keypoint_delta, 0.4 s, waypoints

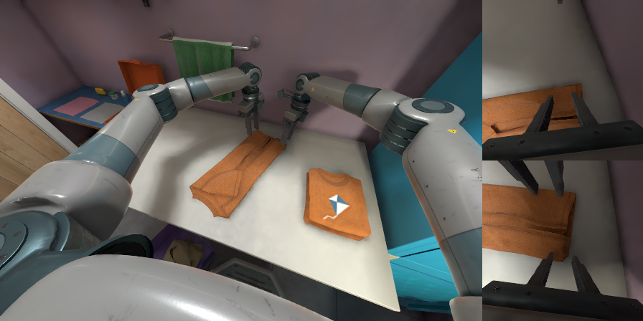R 211 525 565, -10 99 -5, 63 11 77, 47. L 58 511 619, 11 99 0, 62 -7 78, 47. Base. Head 18 50. Camera 566, 0 77 64, 100 0 0

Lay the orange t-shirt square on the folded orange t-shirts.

R501520505501499493499501495 L548533557473511467474489467 B500500500
